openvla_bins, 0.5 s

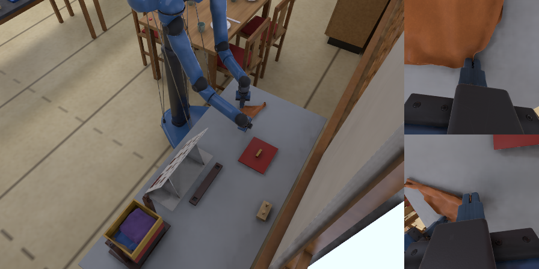R 289 -54 1859, 30 13 94, -46 89 2, 2. L 272 -200 1999, 3 58 81, -99 -6 8, 2. Base. Camera 1531, 0 -58 -82

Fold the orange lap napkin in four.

128 128 128 128 128 128 0 129 128 128 129 128 128 0 128 128 128
